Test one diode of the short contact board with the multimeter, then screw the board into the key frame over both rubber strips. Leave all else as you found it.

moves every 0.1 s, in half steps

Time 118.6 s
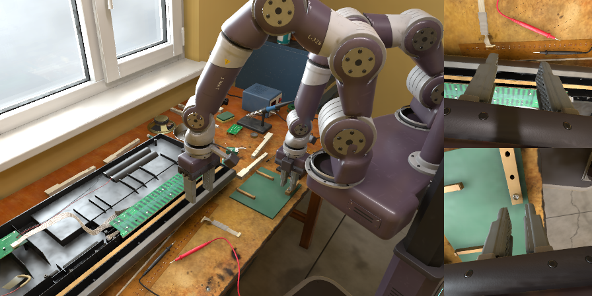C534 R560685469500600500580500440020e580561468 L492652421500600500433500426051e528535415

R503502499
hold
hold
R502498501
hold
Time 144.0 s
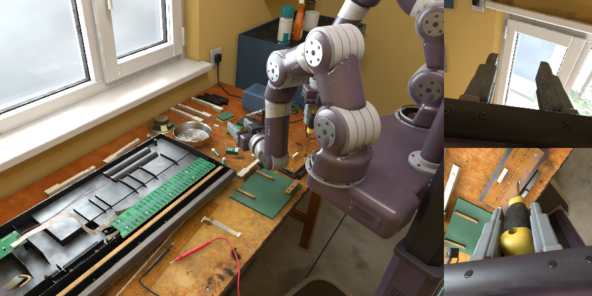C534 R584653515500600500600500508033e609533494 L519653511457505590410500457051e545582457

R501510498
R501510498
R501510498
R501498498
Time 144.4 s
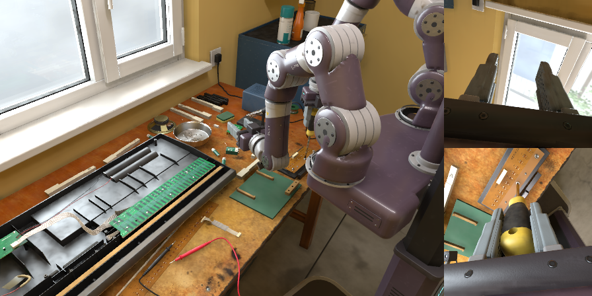C534 R584655515500600501600500508033e607535494 L519653511457505590410500457051e545582457

hold
hold
hold
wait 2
R501502498500512500500
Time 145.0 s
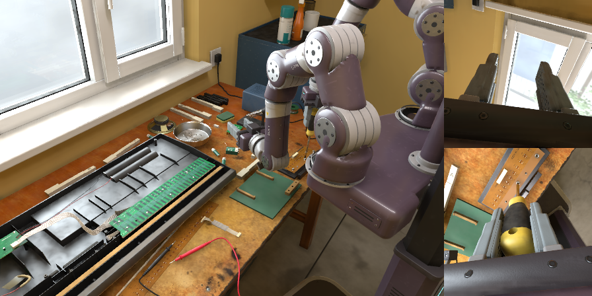C534 R584655515500600500600500508033e608535494 L519653511457505590410500457051e545582457

R501506498500526500500
R501506498499548502500
R502506496499570502500
R501506498500592500500
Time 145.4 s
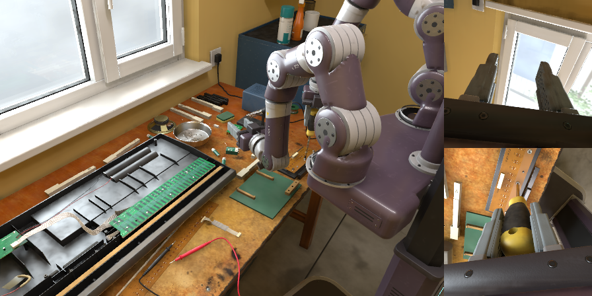C534 R584655515500600500597500476033e607535495 L519653511457505590410500457051e545582457

R499506497500604500500
R499506497499610502500
R502506496501610503500
R501506498501612503500
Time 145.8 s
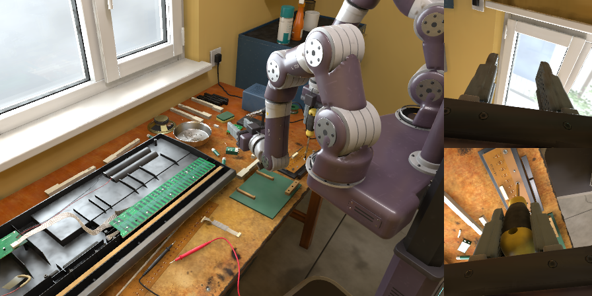C534 R584655514500600500553500415033e607535495 L519653511457505590410500457051e545582457

R501504498500612500500
R498504499500610500500
R499504497500610500500
R501504498499610502500
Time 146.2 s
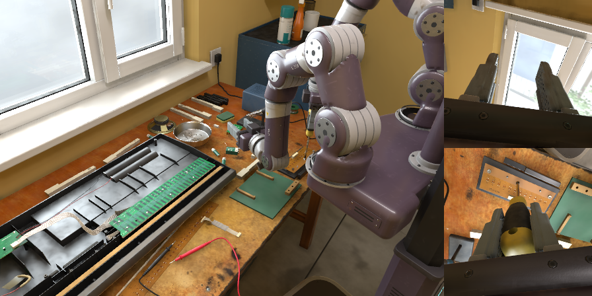C534 R583655514501600500476501403033e607535494 L519653511457505590410500457051e545582457

R501504498501610503500
R501504498501610503500
R500504500500610500500
R500504500499612502500
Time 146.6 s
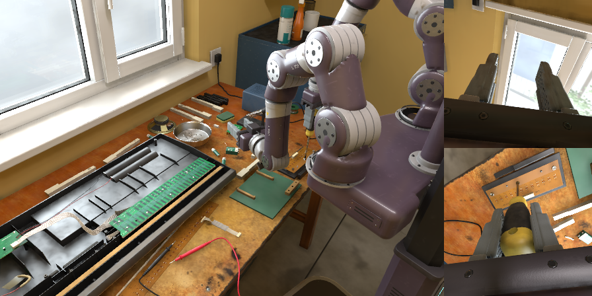C534 R583655514501600500414501449033e607535495 L519653511457505590410500457051e545582457

R501504498501612503500
R501504498502610501500
R500504500502610501500
R502504501501610503500
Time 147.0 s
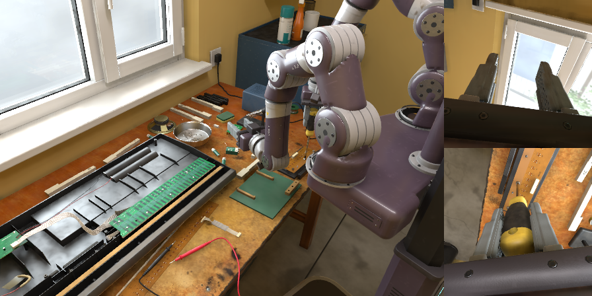C534 R583655515501600500403501526033e607535495 L519653511457505590410500457051e545582457

R503504499501612503500
R503504499502612501500
R501504498500610500500
R503504499500610500500
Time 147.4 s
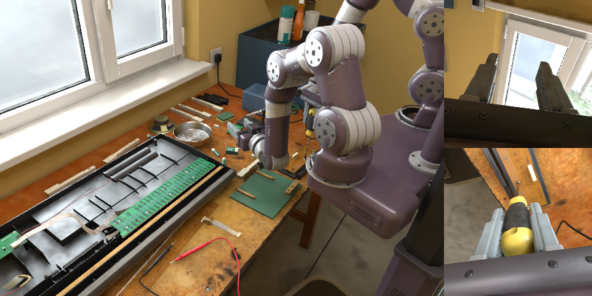C534 R584655515500600500451500587033e607535495 L519653511457505590410500457051e545582457

R503502499502602501500
R503494499
R501488498500498500500
R501486498500442500500
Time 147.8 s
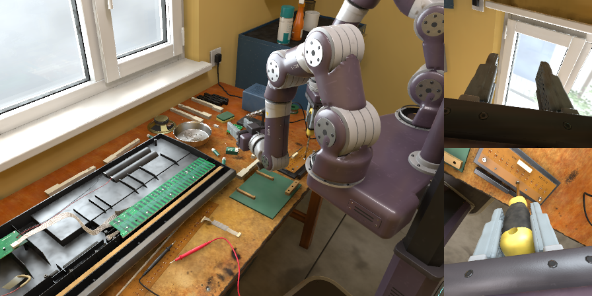C534 R584654515500600500489500599033e608535494 L519653511457505590410500457051e545582457

R501492498500406500500
R501496498500390500500
R501498498500386500500
R501498498499386502500
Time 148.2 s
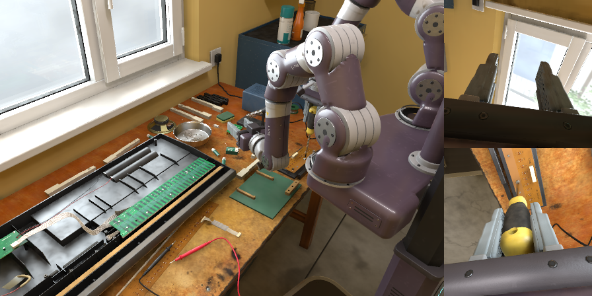C534 R584653515500600500425500566033e608534494 L519653511457505590410500457051e545582457

R501500498499384502500
R501498498500384500500
R501498498500386500500
R502498496500386500500
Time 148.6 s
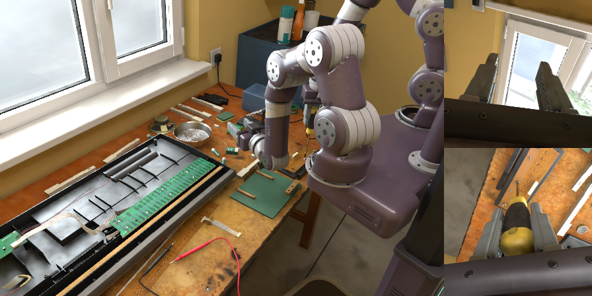C534 R583653515500600500401500489033e608534494 L519653511457505590410500457051e545582457

R502498496500386500500
R501498498500384500500
R501498498500384500500
R503500499502386501500
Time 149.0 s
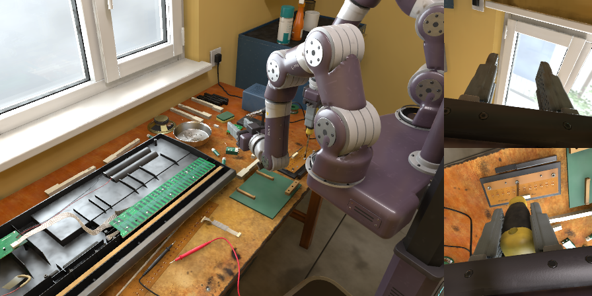C534 R583653514500600500441500419033e608534494 L519653511457505590410500457051e545582457

R503498499502386501500
R503498497500386500500
R502498496500384500500
R501498498500384500500
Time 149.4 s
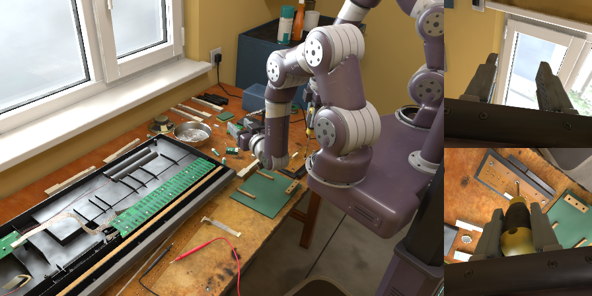C534 R584653514500600500520500402033e609534494 L519653511457505590410500457051e545582457

R500498500502386501500
R502498501502386501500
R503498499500386500500
R503498499500386500500
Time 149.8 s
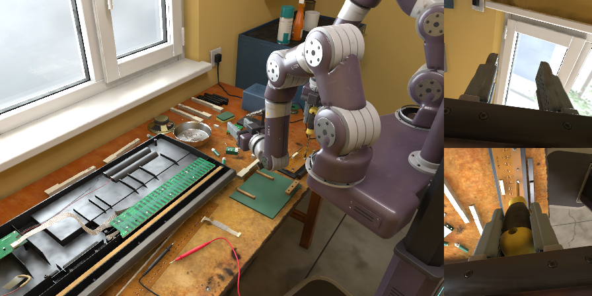C534 R584653514500600500586500449033e609534494 L519653511457505590410500457051e545582457

R503500499500390500500
R501504498500418500500
R501510498500452500500
R501510498502480501500
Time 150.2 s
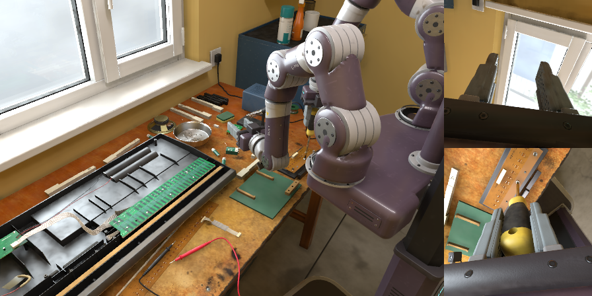C534 R584655514500600500600500506033e608535494 L519653511457505590410500457051e545582457

R503506499
R501504498
hold
hold
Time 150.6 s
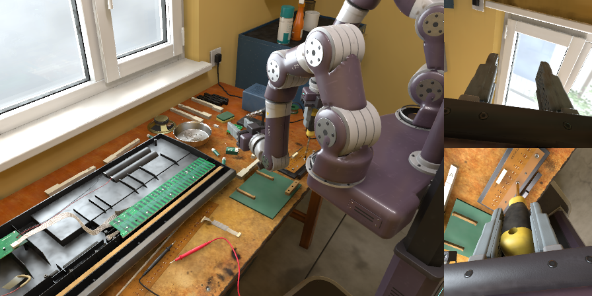C534 R584655514500600501600500508033e607535494 L519653511457505590410500457051e545582457

hold
R501504498499544502500
R501504498499590502500
R501504498500610500500
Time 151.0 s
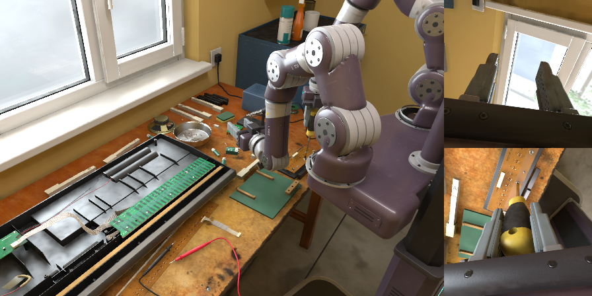C534 R584655515500600500598500479033e608535494 L519653511457505590410500457051e545582457

R501504498500612500500
R502504496500612500500
R502504496499612502500
R501504498499614502500
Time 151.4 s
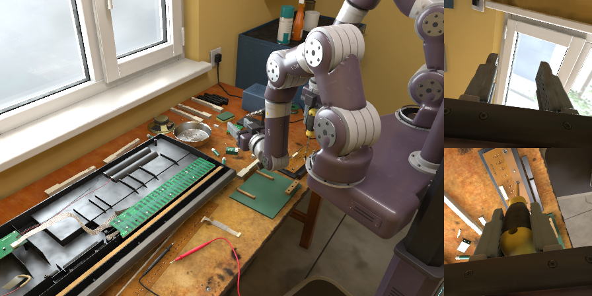C534 R584655514500600500554500416033e608535494 L519653511457505590410500457051e545582457

R499504497500612500500
R499504497500612500500
R499504497499612502500
R501504498499614502500
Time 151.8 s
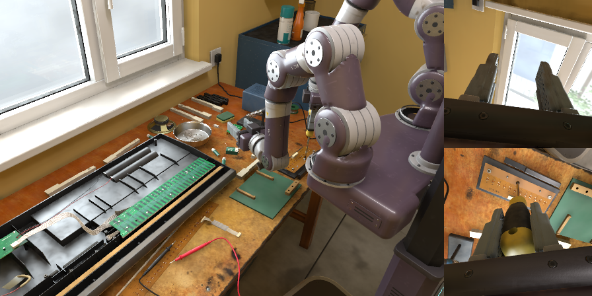C534 R584655514501600501477501403033e607535494 L519653511457505590410500457051e545582457

R501504498499612502500
R501504498499612502500
R501504498499612502500
R499504497500612500500
